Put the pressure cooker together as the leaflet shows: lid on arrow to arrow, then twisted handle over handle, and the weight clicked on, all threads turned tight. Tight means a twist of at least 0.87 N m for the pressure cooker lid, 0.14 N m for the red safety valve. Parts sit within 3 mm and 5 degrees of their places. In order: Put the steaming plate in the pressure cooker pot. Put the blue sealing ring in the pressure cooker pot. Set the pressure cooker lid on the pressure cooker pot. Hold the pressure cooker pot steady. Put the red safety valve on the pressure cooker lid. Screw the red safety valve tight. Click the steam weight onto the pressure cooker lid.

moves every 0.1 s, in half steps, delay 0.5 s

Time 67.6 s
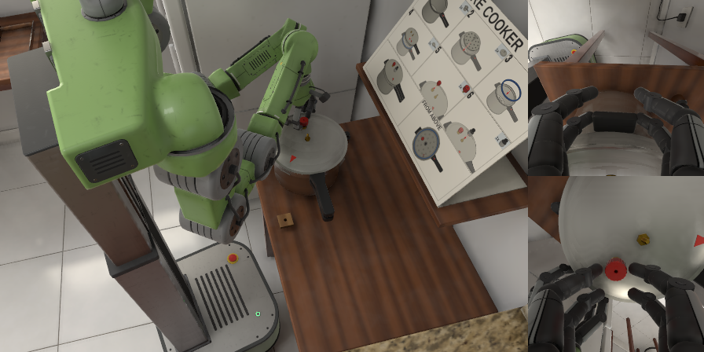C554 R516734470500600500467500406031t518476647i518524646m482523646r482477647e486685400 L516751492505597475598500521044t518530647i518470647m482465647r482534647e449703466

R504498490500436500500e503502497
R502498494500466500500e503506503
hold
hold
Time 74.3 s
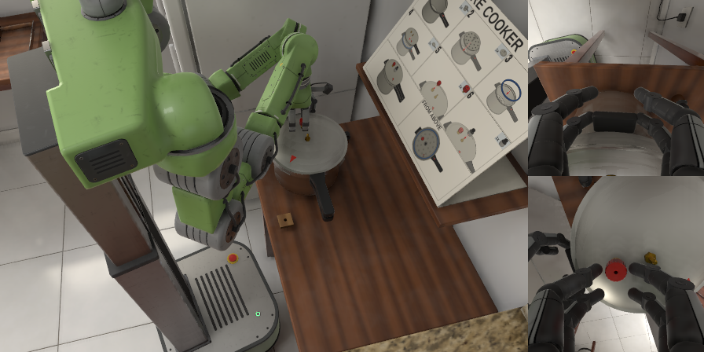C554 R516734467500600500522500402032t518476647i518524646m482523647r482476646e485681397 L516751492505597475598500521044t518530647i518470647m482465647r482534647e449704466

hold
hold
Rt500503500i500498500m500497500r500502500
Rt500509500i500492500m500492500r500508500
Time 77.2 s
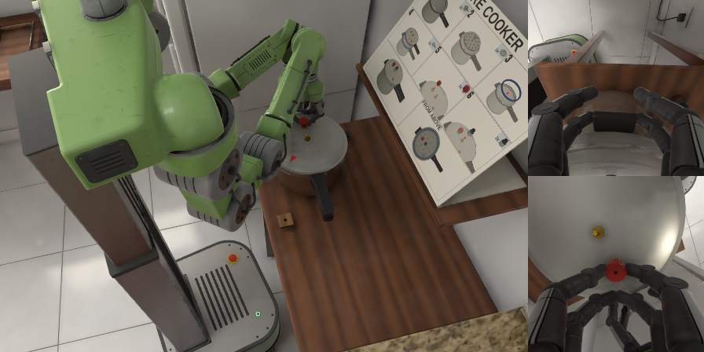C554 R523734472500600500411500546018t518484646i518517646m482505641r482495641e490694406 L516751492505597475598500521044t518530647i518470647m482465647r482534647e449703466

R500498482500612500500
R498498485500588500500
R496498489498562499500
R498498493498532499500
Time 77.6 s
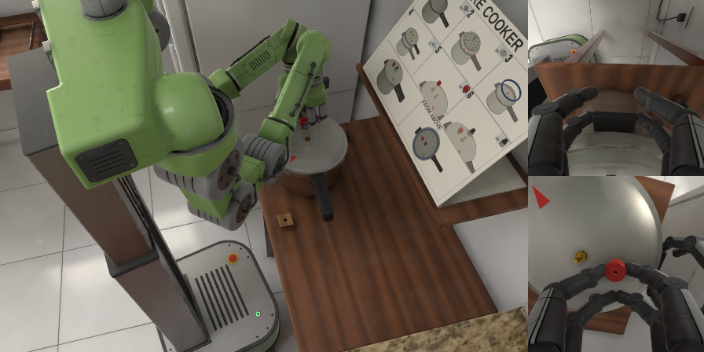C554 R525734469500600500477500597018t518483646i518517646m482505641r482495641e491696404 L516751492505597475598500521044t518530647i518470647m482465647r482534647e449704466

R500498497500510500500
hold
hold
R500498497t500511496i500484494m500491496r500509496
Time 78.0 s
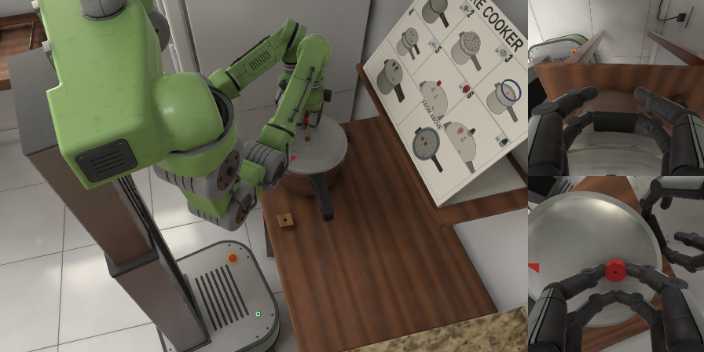C554 R525734466500600500542500591018t518483646i518517646m482505641r482495641e491699403 L516751492505597475598500522044t518530647i518470647m482465647r482534647e449704466

R500498497500500500500t500500499i500499500m500499500r500501500
Rt500499500i500501500m500501500r500499500
R500498497500496500500t500499500i500501500m500501500r500499500e500492500
R502498501500472500500t500499500i500502500m500502500r500498500
R502500507500440500500t500498500i500502500m500502500r500498500
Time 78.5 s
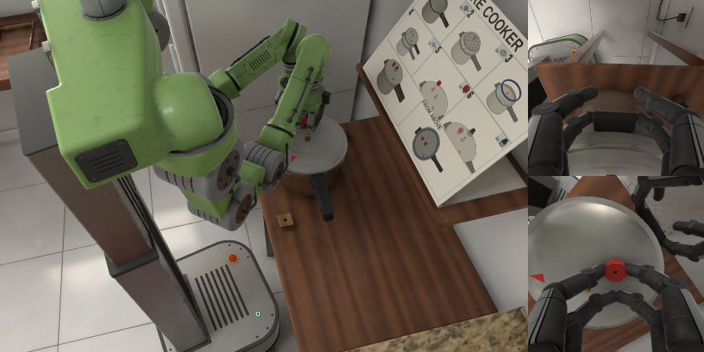C554 R525734466500600500546500589018t518483646i518517646m482505641r482495641e491699403 L516751492505597475598500522044t518530647i518470647m482465647r482534647e449704466

R501500511500410500500t500497500i500504500m500503500r500497500
R498498514501392498500i500502500
R495498514501384498500t500499500m500509502r500492502
R492498515500382500500i500501500m500510503r500490503
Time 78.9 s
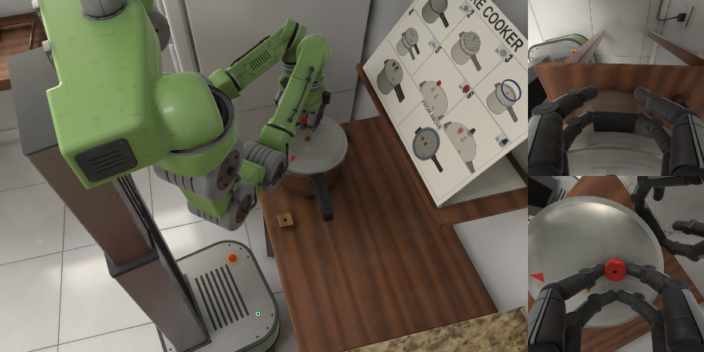C554 R525734466500600500544500590023t518480646i518519646m482507642r482492642e491698403 L516751492505597475598500521044t518530647i518470647m482465647r482534647e449703466

R489498512500380500500m500510503r500490503
R486498509500380500500t500499500m500507502r500493502
R482498505500380500500i500501500
R480498501502382501500m500503501r500497501
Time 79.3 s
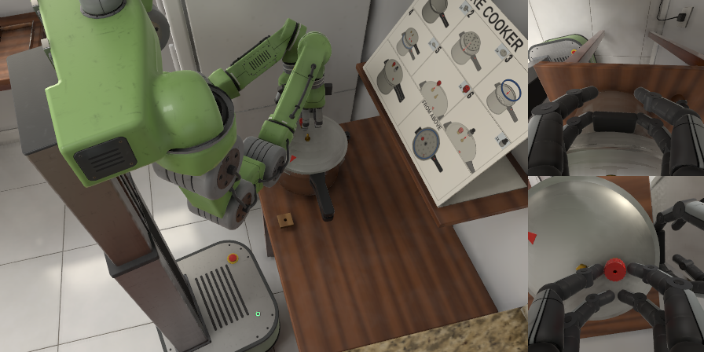C554 R525734469500600500476500597029t518477646i518522646m482510642r482490642e491694404 L516751492505597475598500521044t518530647i518470647m482465647r482534647e449703466

R481498497502382501500
R481500494500382500500
R482500490500380500500
R484498488500380500500
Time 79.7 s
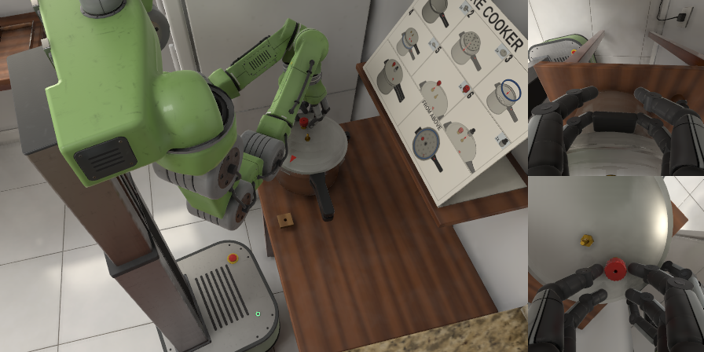C554 R523734472500600499409500542030t518477646i518523646m482521646r482479645e490691405 L516751492505597475598500521044t518530647i518470647m482465647r482534647e449703466

R488498484500382500500
R490498481500382500500
R494500479500382500500
R497500479500380500500
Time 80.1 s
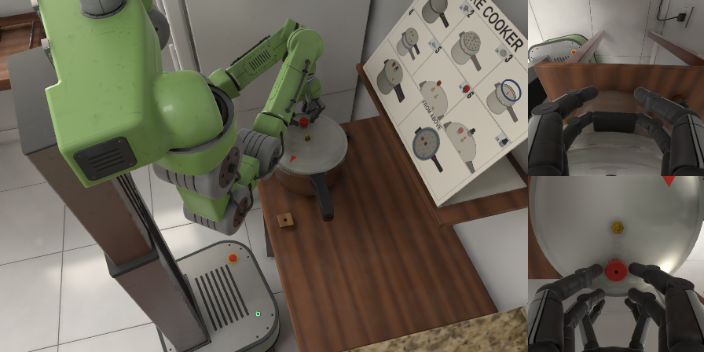C554 R519734472500600500410500456031t518476646i518523646m482523646r482477646e487688403 L516751492505597475598500521044t518530647i518470647m482465647r482534647e449703466

R502498480500380500500
R505498483500386500500
R505498486500410500500
R504498490500436500500
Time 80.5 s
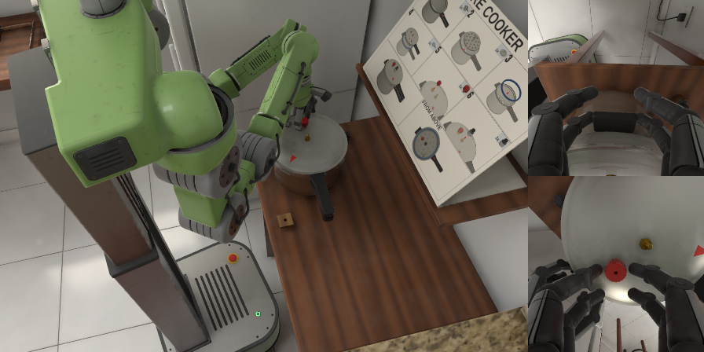C554 R516734469500600500478500402031t518476646i518523646m482523646r482477646e485685399 L516751492505597475598500521044t518530647i518470647m482465647r482534647e449703466

R502498494500466500500
R501500496
hold
hold
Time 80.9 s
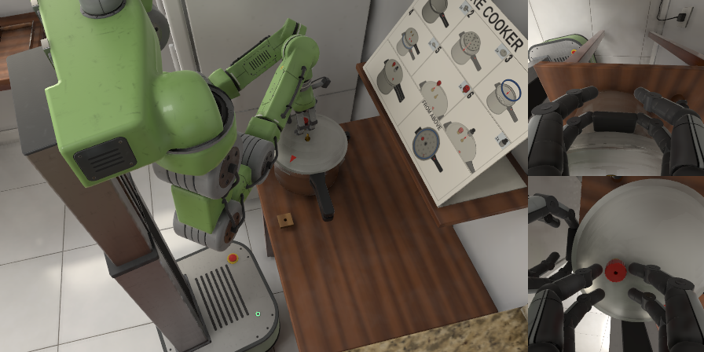C554 R517734466500600500559500419031t518476646i518523646m482523646r482477646e485681396 L516751492505597475598500521044t518530647i518470647m482465647r482534647e449703466

Rt500502500i500498500m500498500r500502500
Rt500508500i500492500m500492500r500508500
Rt500502500i500498500m500498500r500502500
R497498497500502500500t500508497i500487496m500487496r500513496
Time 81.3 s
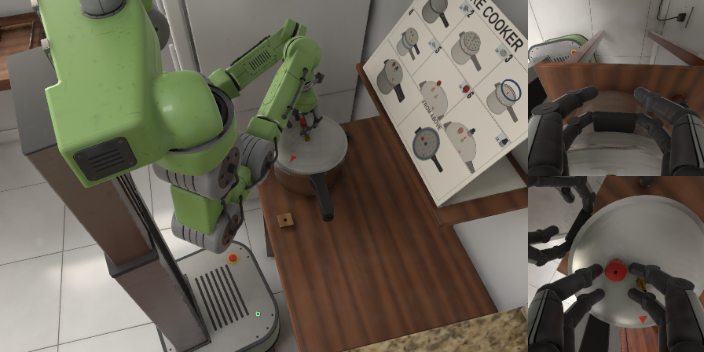C554 R518734465500600500575500434031t518476646i518523646m482523646r482477646e485681396 L516751492505597475598500521044t518530647i518470647m482465647r482534647e449703466

R497498497500504500500t500499500i500497500m500497500r500503500
R498498499502508501500i500501501m500497501r500503501
R497498500502516501500i500501501m500502502r500498502
R494500500500526500500t500508497i500487495m500490496r500510496
R495500503500544500500t500517493i500475489m500478489r500522489
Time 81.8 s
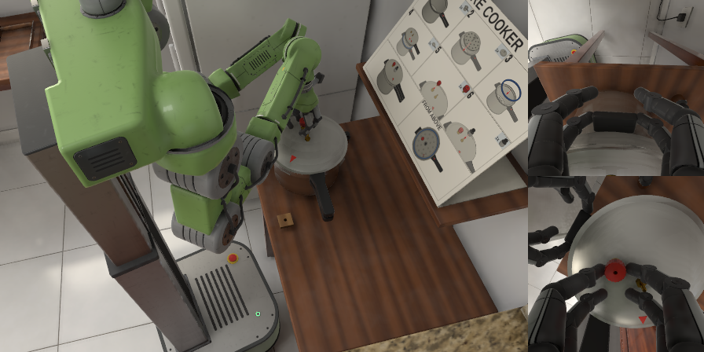C554 R518734465500600500575500433023t518481646i518519646m482519646r482481646e485681396 L516751492505597475598500521044t518530647i518470647m482465647r482534647e449703466

R495500506500562500500t500521490i500469483m500473484r500527484
R494498510501586498500i500470485m500481489r500519489
R495498514501606498500t501521491i500469484m500480489r500520489
R497498516500614500500
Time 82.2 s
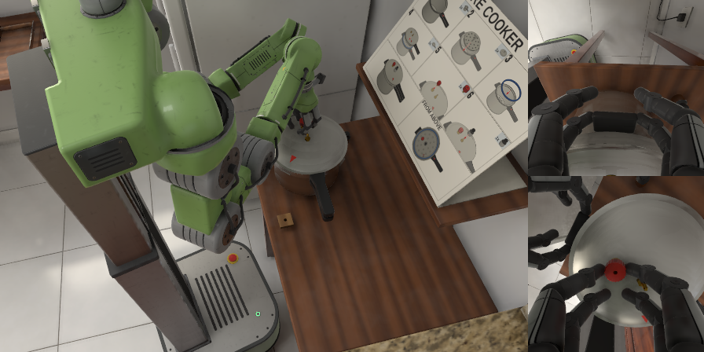C554 R517734465500600500568500427022t518480646i518519647m482515646r482485646e485681396 L516751492505597475598500521044t518530647i518470647m482465647r482534647e449703466

R502498515500614500500
R507498514500616500500
R509498514500616500500
R512498511500616500500
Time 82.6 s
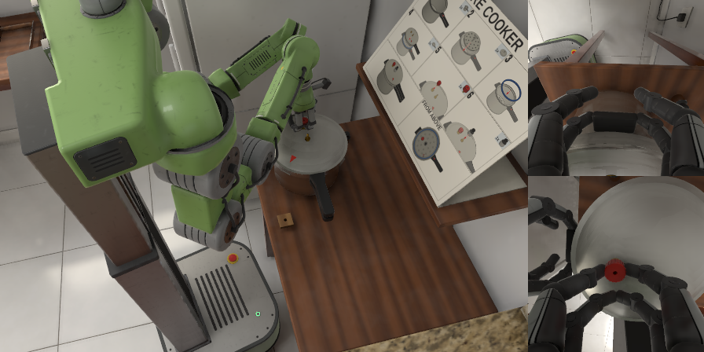C554 R516734467500600500520500402017t518483645i518516646m482505642r482495642e485685398 L516751492505597475598500521044t518530647i518470647m482465647r482534647e449703466

R515498508501614498500
R516498503501614498500
R517498499500616500500
R517498496500616500500
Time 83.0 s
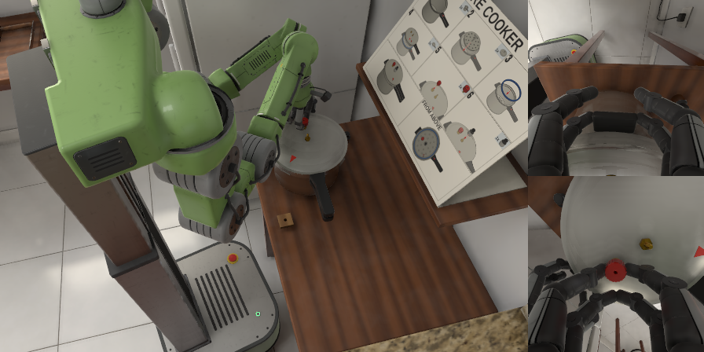C554 R517734471500600500439500420017t519483645i518516646m482505642r482495642e487688402 L516751492505597475598500521044t518530647i518470647m482465647r482534647e449703466

R515498492500614500500
R513498488500614500500
R513498485500616500500
R509498484500616500500
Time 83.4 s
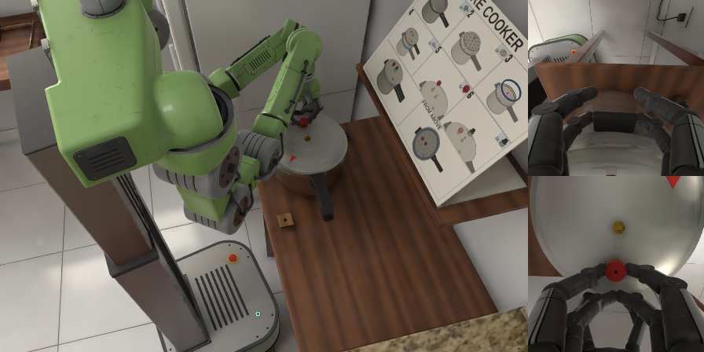C554 R520734473500600500400500494017t519483645i518516646m482505642r482495642e489691405 L516751492505597475598500521044t518530647i518470647m482465647r482534647e449703466

R506498481500614500500
R502498480500614500500
R499498480500610500500
R496498483500590500500
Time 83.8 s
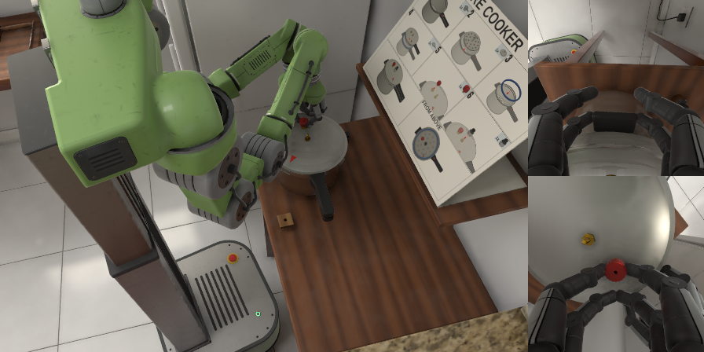C554 R524735471500600500431500572017t519483645i518516646m482505642r482495642e491695405 L516751492505597475598500521044t518530647i518470647m482465647r482534647e449703466

R496498489500562500500
R497498495500532500500
R498498496t499521490i501469484
Ri501469484
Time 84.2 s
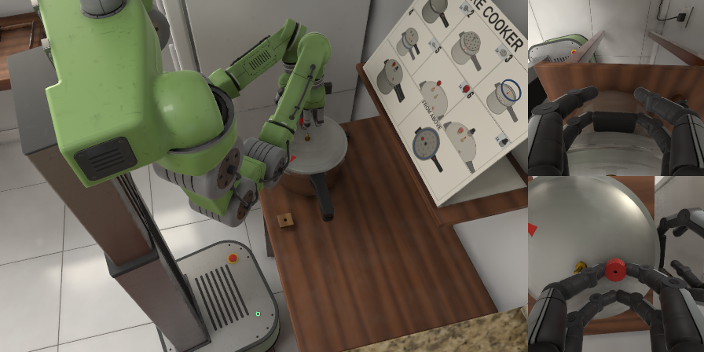C554 R525735468500600500509500600017t519483646i518516646m482505642r482495642e491699403 L516751492505597475598500521044t518530647i518470647m482465647r482534647e449703466

Ri501469484
R500498497500500500500t500516493i501476489m500485492r500515492
Rt500506498i500491497m500495498r500505498
Rt500499500i500501500m500501500r500499500
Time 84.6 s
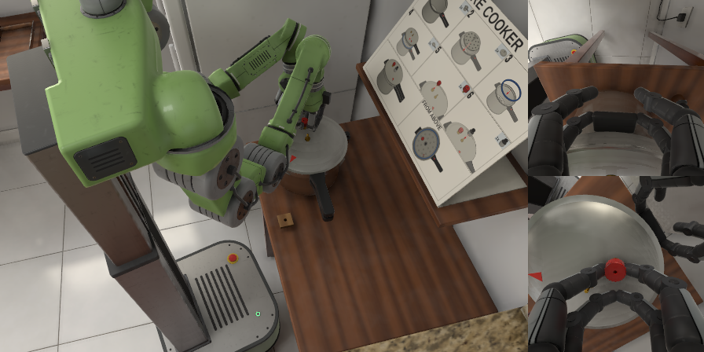C554 R525735466500600500546500589017t519483646i518516646m482505642r482495642e491700403 L516751492505597475598500521044t518530647i518470647m482465647r482534647e449703466

R500498497500502500500t500499500i500501500m500501500r500499500
R500498497500498500500t500499500i500502500m500501500r500499500e500488497 Le500502500
R500500500500474500500t500498500i500502500m500502500r500498500
R500500506500446500500t500496500i500504500m500507501r500493501
R501500511500418500500t500495500i500504500m500512502r500488502
R499496513500400500500t500497500m500512503r500488503
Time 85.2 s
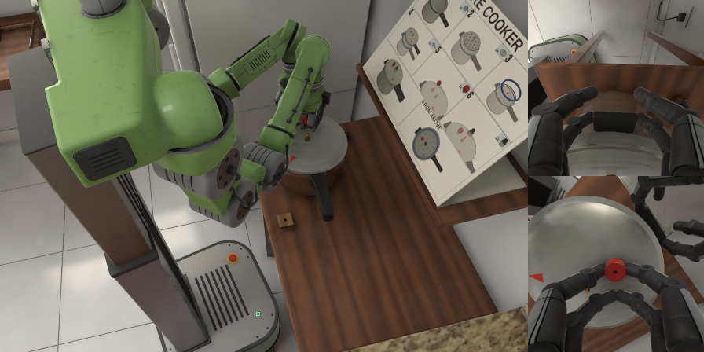C554 R525734466500600500546500589020t518481646i518518646m482507643r482493643e491700403 L516751492505597475598500521044t518530647i518470647m482465647r482534647e449703466

R497498513500394500500t500500501m500509502r500491502
R494498513502392501500m500505502r500494502
R491498511502392501500i500501500m500503501
R489498509501390498500
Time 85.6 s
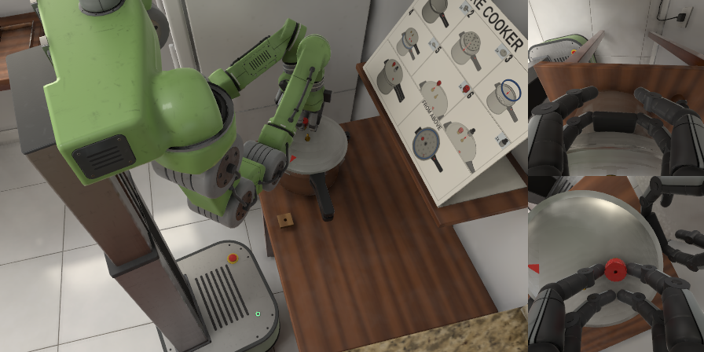C554 R525735467500600500521500598027t518478646i518521646m482511643r482489643e491697404 L516751492505597475598500521044t518530647i518470647m482465647r482534647e449703466

R486498507501390498500
R483498504500392500500m500501500
R483500501500392500500
R483498498500392500500
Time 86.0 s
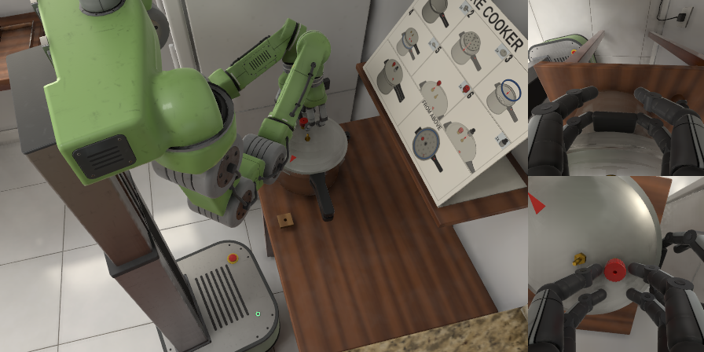C554 R524734471499600500445500583030t518477647i518523646m482522646r482478646e491693405 L516751492505597475598500521044t518530647i518470647m482465647r482534647e449703466

R483498495500392500500
R484498491500390500500
R484500488500390500500
R486498485500392500500
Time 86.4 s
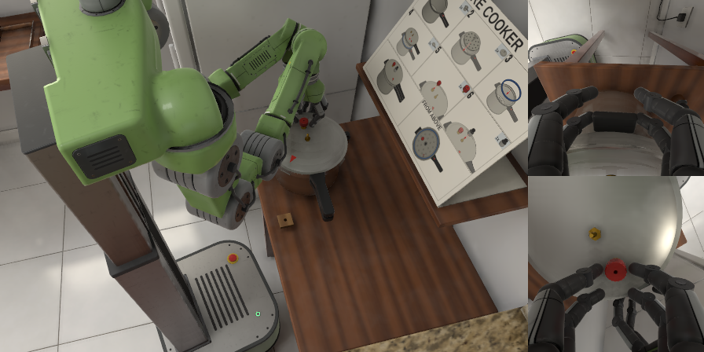C554 R521735473500600499401500516031t518477647i518524646m482523647r482477647e489690405 L516751492505597475598500521044t518530647i518470647m482465647r482534647e449703466

R490498484502392501500
R495498482502392501500
R496500480500392500500
R497500482500396500500
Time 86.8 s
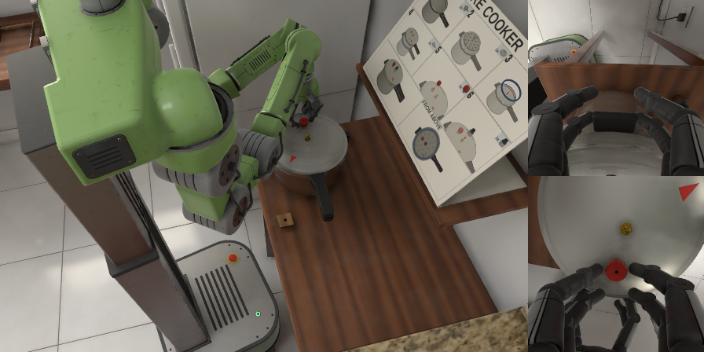C554 R518734472500600500421500439031t518477647i518524646m482523647r482477647e487688403 L516751492505597475598500521044t518530647i518470647m482465647r482534647e449703466

R500498484500416500500
R502498489500442500500
R501498493500470500500
hold
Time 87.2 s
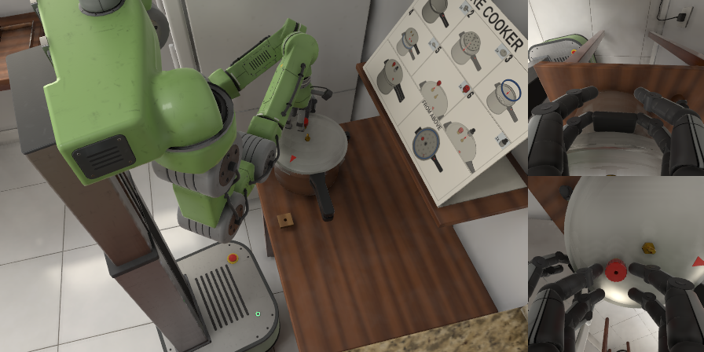C554 R516734469500600500490500401031t518477647i518524646m482523647r482477647e485685399 L516751492505597475598500521044t518530647i518470647m482465647r482534647e449703466

hold
Rt500504499i500498500m500497500r500503500
Rt500509499i500492500m500492500r500508500
Rt500511500i500489500m500488500r500512500
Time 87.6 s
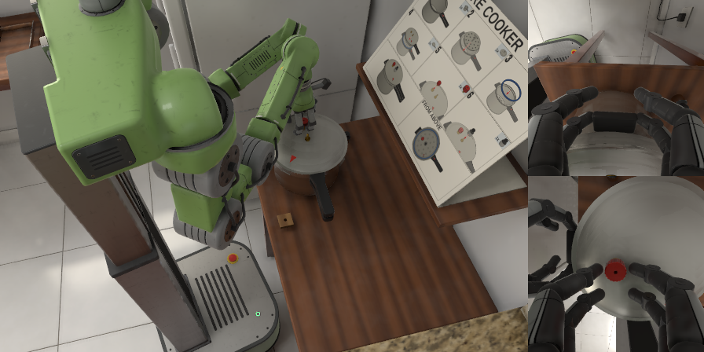C554 R517734466500600500543500410031t518477647i518524646m482523647r482477647e485683397 L516751492505597475598500521044t518530647i518470647m482465647r482534647e449703466

R498500499500502500500t500502500i500490500m500493500r500505500
R500500497500504500500t500498500i500501500m500495500r500505500
R498500496500508500500t500508497i500491496m500493497r500507497
R497500500500516500500t500519492i500477489m500480490r500521490
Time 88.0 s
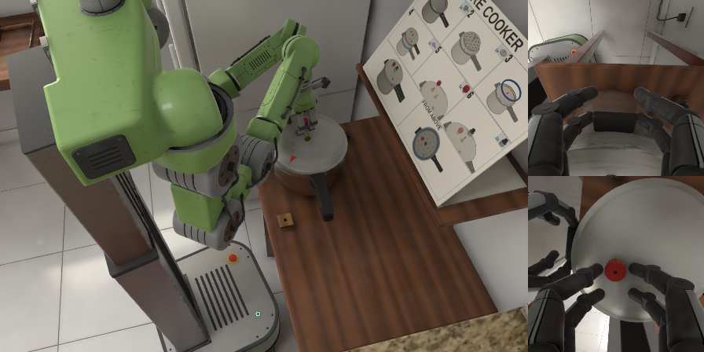C554 R517734466500600500544500410028t518479647i518523646m482522647r482478647e485683397 L516751492505597475598500521044t518530647i518470647m482465647r482534647e449703466

R497500503500526500500t500529486i500465481m500469481r500531481
R497500503500544500500t500529485i500462479m500472482r500528482
R498498506500564500500m500474483
R499498510500586500500
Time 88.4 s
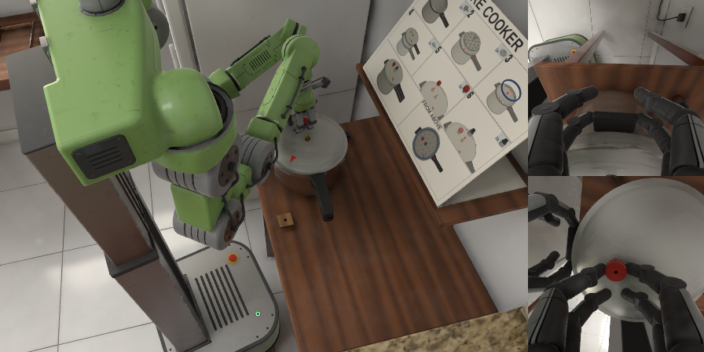C554 R517734466500600500543500410021t518481647i518518647m482513647r482487647e485683397 L516751492505597475598500521044t518530647i518470647m482465647r482534647e449703466

R502498513501604498500r500526483
R505498512501614498500
R508498512500616500500
R511498509500616500500
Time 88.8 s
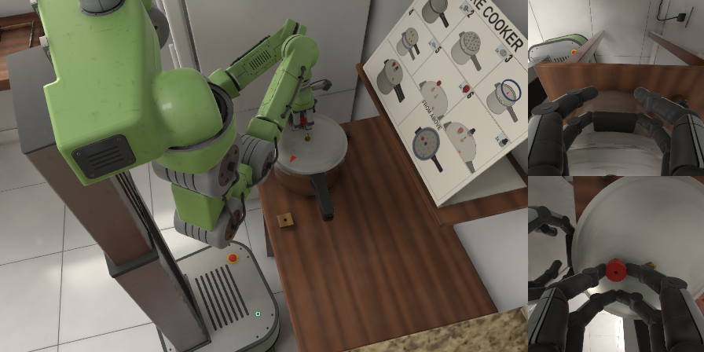C554 R516734467500600500518500402016t518484646i518517646m482505643r482495643e485685398 L516751492505597475598500521044t518530647i518470647m482465647r482534647e449703466

R513498506500614500500
R516498503500614500500
R516498500500616500500
R515498498501616498500
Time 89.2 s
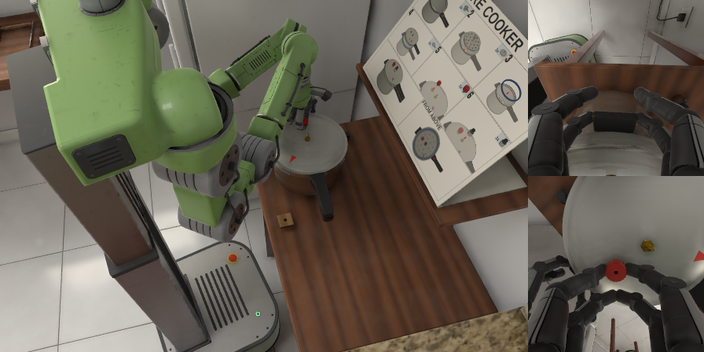C554 R517735471500600500444500417016t518484646i518517646m482505643r482495643e487688402 L516751492505597475598500521044t518530647i518470647m482465647r482534647e449703466

R514498493501610498500
R511498491500588500500
R507498492500564500500
R505498494500556500500
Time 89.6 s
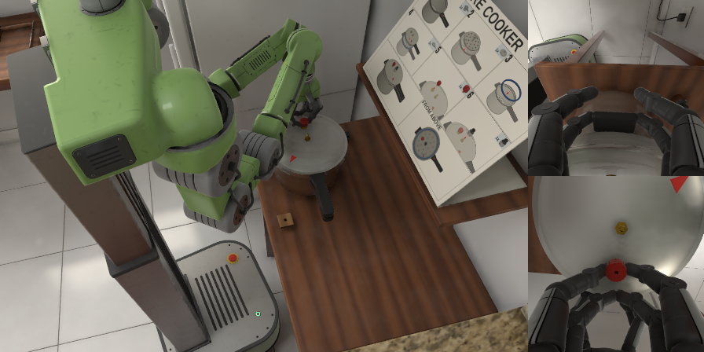C554 R520735473500600499401500488016t518484646i518517646m482505643r482495643e489691405 L516751492505597475598500521044t518530647i518470647m482465647r482534647e449703466

R504498493500554500500
R504498493500556500500
R502498491500556500500
R502498491500556500500
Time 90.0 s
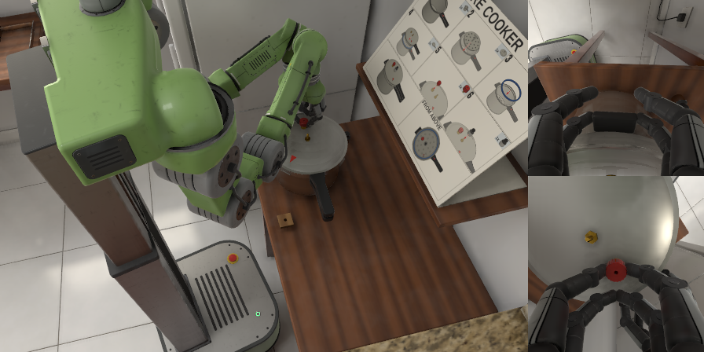C554 R523735472500600500418500558016t518484646i518517646m482505643r482495643e490694405 L516751492505597475598500521044t518530647i518470647m482465647r482534647e449703466

R502498491500556500500e501502496
R501498490500556500500e499496492 Le500500500
R501498490501558498500e499494492 Le500504500
R501498490500558500500e500500494
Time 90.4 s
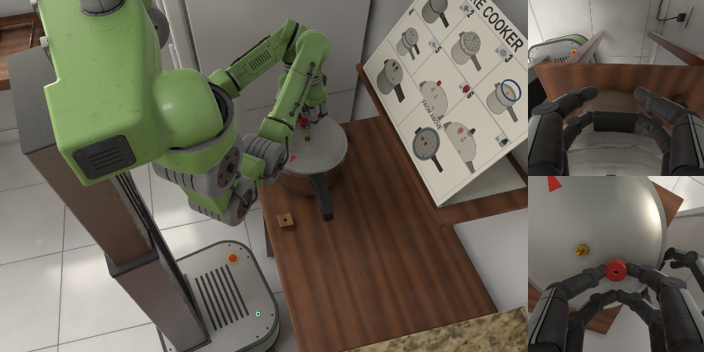C554 R524735470500600500448500585016t517484646i518517646m482505643r482495643e491695405 L516751492505597475598500521044t518530647i518470647m482465647r482534647e449703466

R499498489500554500500t504528485i499462478e500500494 Le502504501
R494500495500534500500t503527486i498462478e500500497
R491498498i498463478e500500500 Lr500460485
R490498499i498464478e502500501
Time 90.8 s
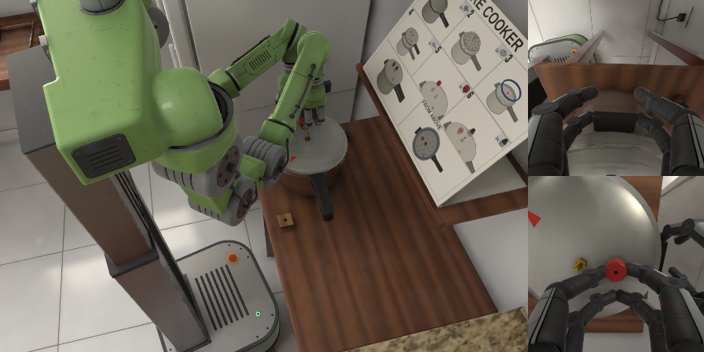C554 R525735469500600500486500599017t516484646i518517646m482505643r482495643e491695403 L516751492505597475598500521044t518530647i518470647m482465647r482534647e449703466

Ri498464478e502500501
Ri498464479
Ri498464479
R492498501502502501500i498464479
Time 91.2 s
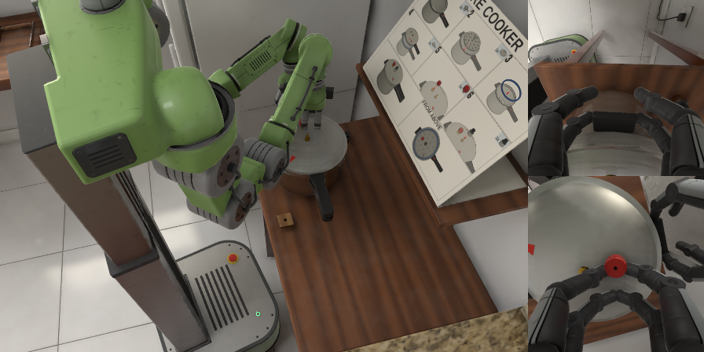C554 R526735467501600500517500599015t517485646i518516646m482505643r482495643e491696403 L516751492505597475598500521044t518530647i518470647m482464647r482534647e449704466

R491498498502510501500i497464479
R490498496500518503500i497464479
R490498496500522503500i497464478
R490498499500520500500i497464478
R490498499500512500500i497464479
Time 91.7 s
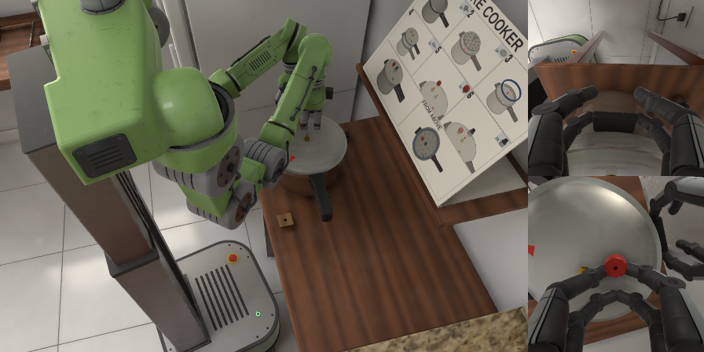C554 R526735467501600500517500599015t517485646i518516646m482505643r482495643e491696403 L516751492505597475598500521044t518530647i518470647m482464647r482534647e449704466

Rt503527486i497464479
Ri496464479
Ri496464479
R498498499500500500500i496464479 L498498499500500500500
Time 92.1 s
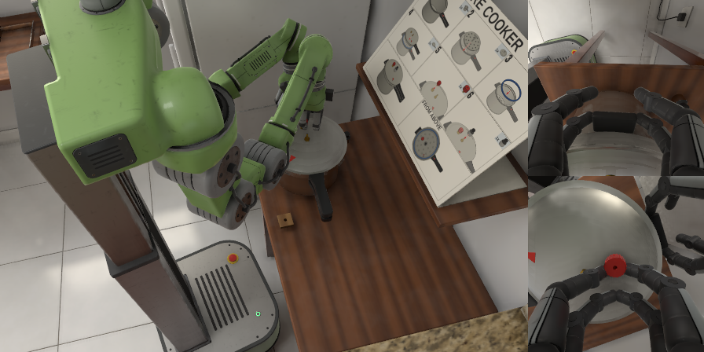C554 R526735466500600500529500596014t516485646i518516646m482505643r482495643e491696402 L516751492505597475598500521044t518530647i518470647m482464647r482534647e449704466

Ri496464479
Ri496466479
Rt502524487i496468481m500473483r500527483
Rt501521489i497473485m500477486r500524486 Lt500503500i500497500m500540486r500462486
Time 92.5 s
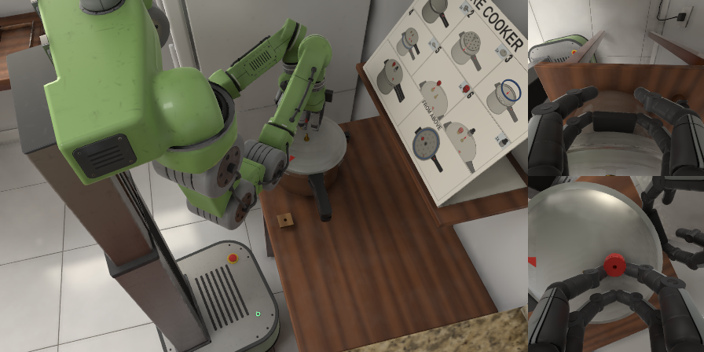C554 R526735466501600500532500595014t516485646i518515646m482505643r482495643e490696402 L516751492505597475598500521044t518530647i518470647m482464647r482534647e449704466

R486498504t500509496i498488495m500490495r500510495 Lt500509500i500492500m500535488r500467488
R482498505t499500500i500501500m500501500r500499500 L500498497500498497500t500513500i500487500m500530490r500473491
R482498505502498504500t500499500i500501500m500502500r500498500 Lm500530491r500475492
R485498502t501499500i500501500m500503500r500497500e498492499 L500498497500498500500m500529492r500477493e502504501
R487480502t501499499i500501499e498494499 Lm500529492r500479493e506500502
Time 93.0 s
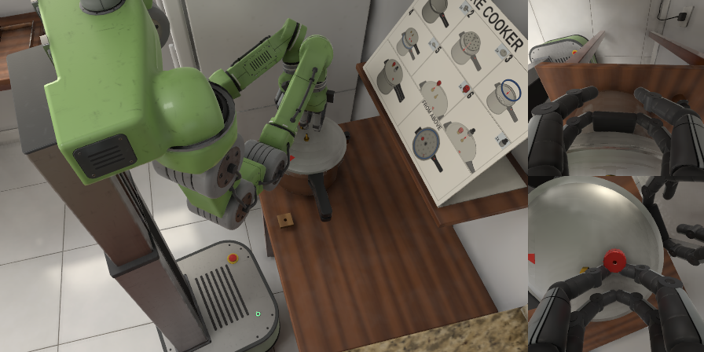C554 R527735466501600499533500594006t518489645i518511645m482505643r482495643e491696402 L516751492505597475598501520045t518530647i518470647m482464647r482534647e449704466

R489456501t501497499i500503499m500505500r500495500 Lm500528492r500481494
R498436487t501491499i500509499m500514502r500486502 Lm500527493r500483495
R510432464500492500500t501487500i500513501m500518503r500482503 L501496496r500485496
R522456432500486500500t500490501m500515503 L503478497m500524494r500486496
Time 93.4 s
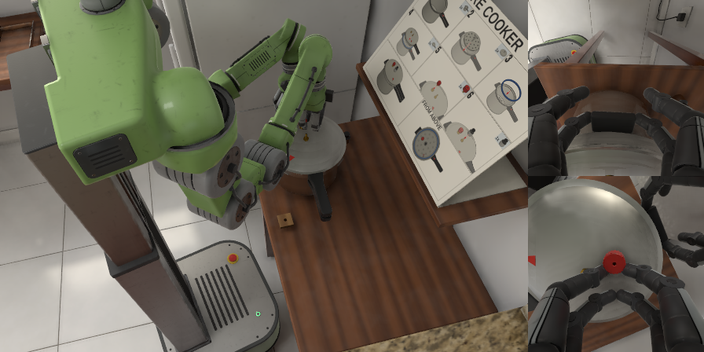C554 R526735466501600500533500594013t517485646i518514646m482508643r482492643e491696402 L516752492505597475598500521069t518543647i518458647m482462646r482532646e449704466

R533482404499480502500i500506501r500491501 L504454498501500498500m500523495r500487497
R538502387499478502500m500504501 L513434503501508496500m500520495r500487497
R535510384500476500500m500502500 L523428507502516494500m500518496r500487498
R532512384497476500500r500499500 L542452507505532494500m500486503r500511502
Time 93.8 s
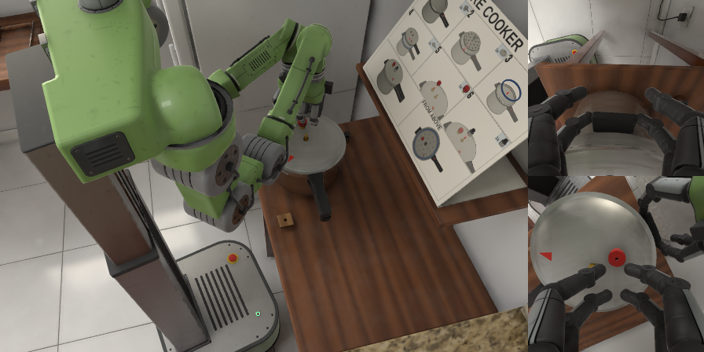C554 R526723464500600500531500595032t518475646i518523645m482519645r482481645e491689401 L516752492505597475598501521070t518543647i518457647m482463646r482534646e449704466

R531510386497476500500m500501500e491498468 L564480508509546489500m500477505r500518503e555464519
R532512387497476500500 L584508507512560486500m500477504r500517502
R531514392498476499500 L595530501513568485500
R525518413497480500500 L594548481515566486500
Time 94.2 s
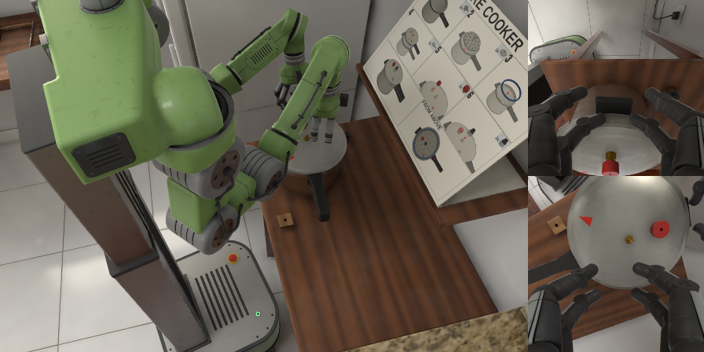C554 R534722442500600501516499599042t518471647i518529646m482528647r482472646e488687386 L519740493506597475599498515070t518543647i518457647m482483642r482524643e452699468

R516520442497486500500 L582558460515562486500
R504516469 L563564446515552489500
R498504487 L547566440514542491500
L532560448509528492500
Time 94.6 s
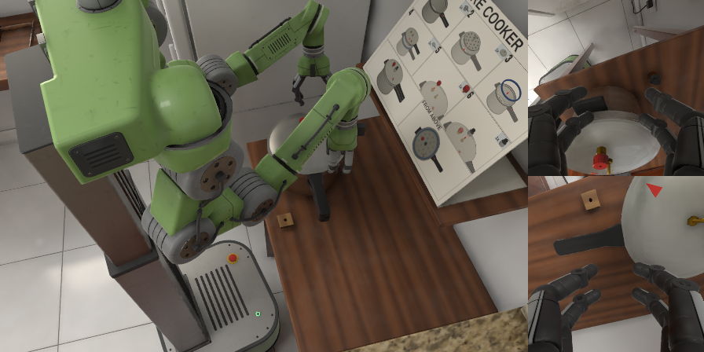C554 R541724419500600501499499600042t518471647i518529646m482529647r482472646e484689374 L536741495504598480596491473070t518543647i518457647m482459647r482541646e466693472

L516546466505516494500
L506526481
R499500502
L498502499501500498500
